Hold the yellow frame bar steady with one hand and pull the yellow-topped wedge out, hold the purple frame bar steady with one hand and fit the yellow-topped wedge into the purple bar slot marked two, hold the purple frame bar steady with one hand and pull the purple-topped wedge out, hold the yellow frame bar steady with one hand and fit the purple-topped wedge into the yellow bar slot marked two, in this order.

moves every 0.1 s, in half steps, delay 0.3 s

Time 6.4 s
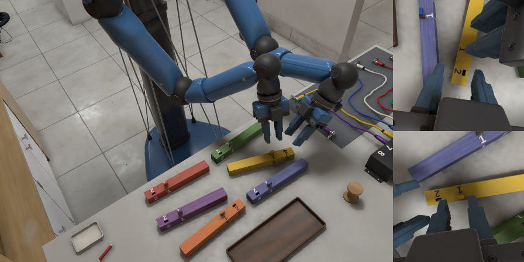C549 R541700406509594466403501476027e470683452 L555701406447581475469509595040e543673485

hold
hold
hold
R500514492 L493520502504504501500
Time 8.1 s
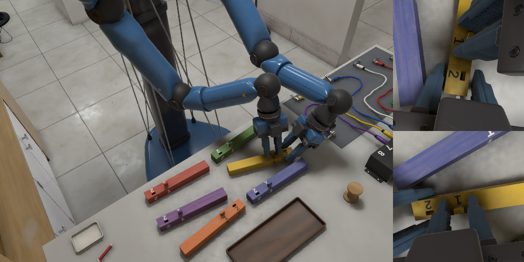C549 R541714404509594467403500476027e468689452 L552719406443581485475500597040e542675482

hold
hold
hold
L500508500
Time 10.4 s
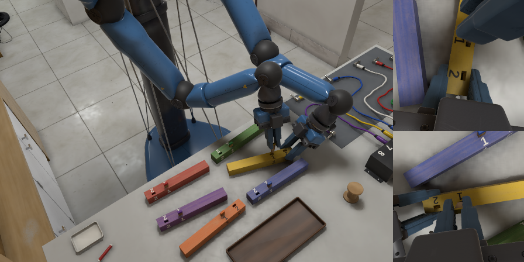C549 R541704404509594467403500476013e471686450 L552719406442580485476500597030e543675482

R498496499 L498496499
R491484494497498497500 L493472496
R479470486495496495500 L484444491500498500500
R459468474492496492500 L468436481499496498500
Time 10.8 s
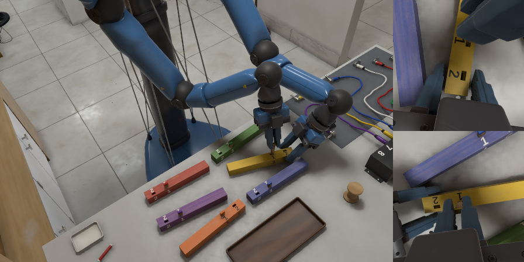C549 R541704404509594467403500476013e471686450 L552719406443581485476500597040e542675482

R440470461490494491500 L452442470499496498500
R424478450491494495500 L440456463500494500500
R413488445494494498500 L432472459502494501500
R411496445494494500500 L431488458502496499500
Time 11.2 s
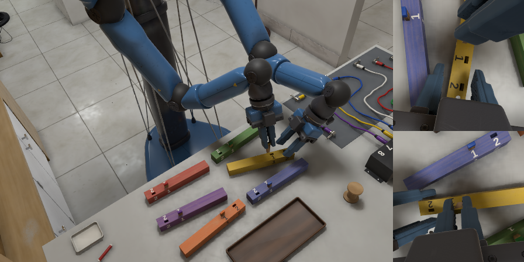C549 R535698399515592463404504473013e468688450 L547708403444581484474501596040e541675481

R411498445495496503500 L431496458501494498500
R411500447497496503500 L430500460500494500500
R409500446497496503500 L432500459500494500500
R409500446496496505500 L432498459501494498500
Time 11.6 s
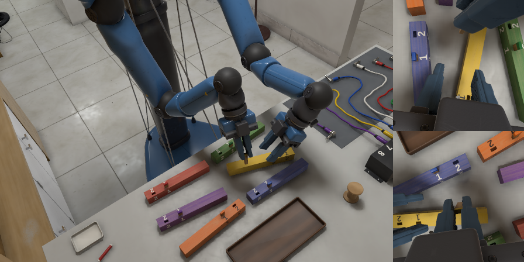C549 R516696387518590459406504467013e456693448 L532702394445582483470500595040e534673476

R409500446496496505500 L431498458501494498500
R411500445499496504500 L431500458501492498500
R409500446501496504500 L432500459501492498500
R409498446501496504500 L433498457498494499500
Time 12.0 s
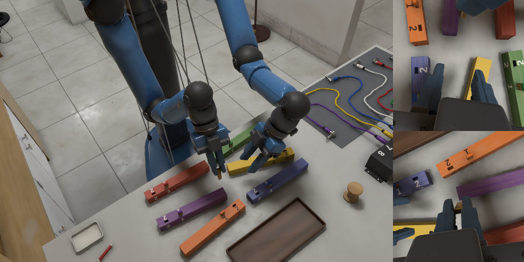C549 R496695376517589458407501464013e447696445 L517702385447583481465500594040e527672472

R411498447501496504500 L432500459498494499500
R411500447501494502500 L432500459501494498500
R412500449501494502500 L434500459501494498500
R430500460 L449498467
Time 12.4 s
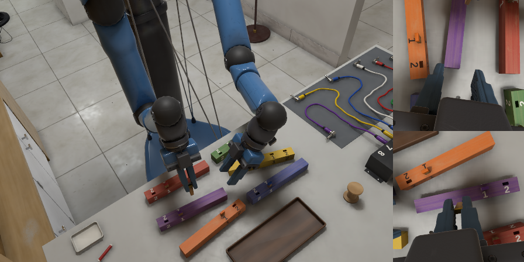C549 R476695363516590459408499461013e439696441 L502703376449583478460500592040e520668467

R454500473499498502500 L466500480500496500500
R478500488 L484500491
hold
hold
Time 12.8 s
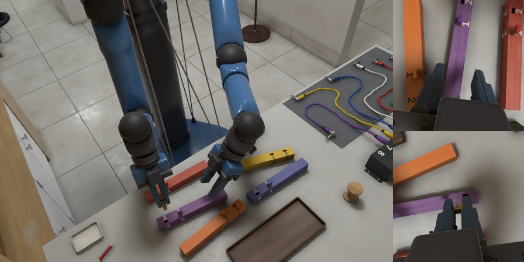C549 R458696353517590461410498457013e433695435 L489703368451584477457500590040e513661461

L500500500
hold
R501502498502500501500 L498502499
R505510491506500502500 L499518502
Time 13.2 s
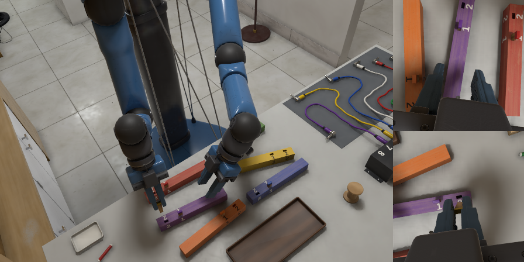C549 R457696353516590460410497457013e432695434 L488703367451584476456500590040e512660461

R511518484508500502500 L500536500
R510524486510498503500 L500550500
R505528491512498503500 L498552499
R501524496512500503500 L498546499
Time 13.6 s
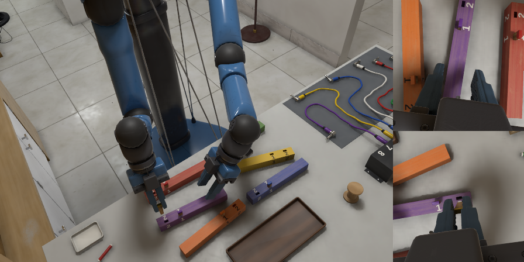C549 R458697351516592463410498457013e433694433 L487706367451584476456500590040e512660461

R499518502508500502500 L500536500
R499512504504500501500 L499522502
R499506502 L499512502
hold
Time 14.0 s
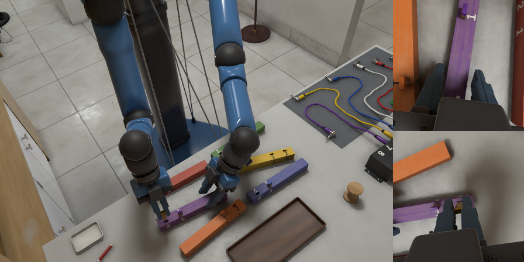C549 R459703349514595471410499456013e434693430 L487716367451584476456500590040e511660460

hold
L500498500501500498460
hold
hold
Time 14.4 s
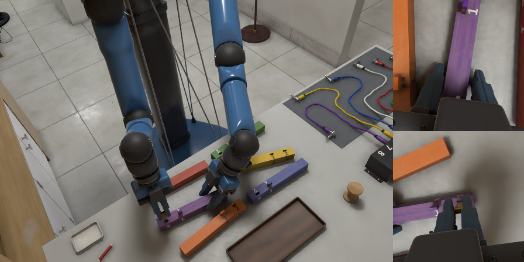C549 R459704350513595472410500456013e434693430 L487719367451584476456500590040e511660460

hold
L500500500
hold
hold
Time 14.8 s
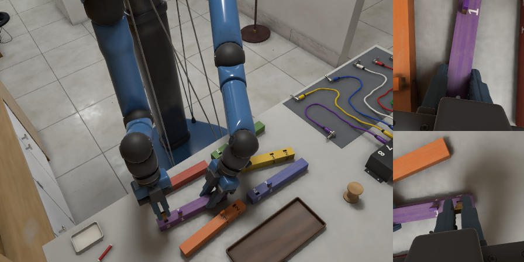C549 R459704350513595472410500456013e434693430 L487719367451584477456500590030e511659460

R500506500 L500504500
R500510500 L500506500
R500508500 L500508500
hold
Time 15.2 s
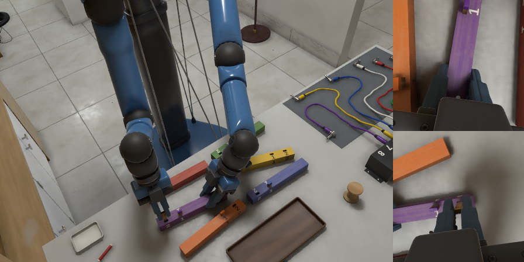C549 R459704350513595472410500456013e434693430 L487719367451584477456500590030e511659460

hold
hold
hold
hold
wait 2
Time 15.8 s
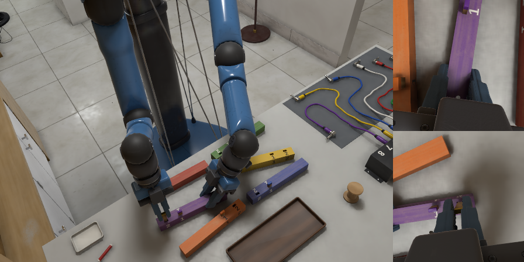C549 R459706350513595472410500456013e433693431 L487719367451584477456500590029e511659460

R502504499
R502510499
R501514498
R500514500
R500512500
hold
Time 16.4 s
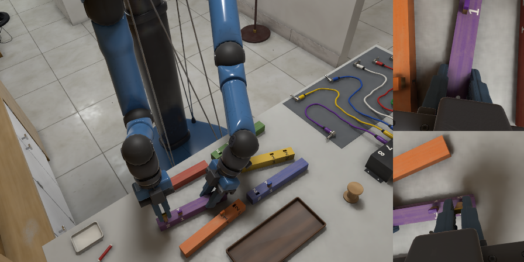C549 R459707350513595472410500456013e433694431 L487719367451584477456500590029e511659459

hold
R500502500
R500494500
R501492498
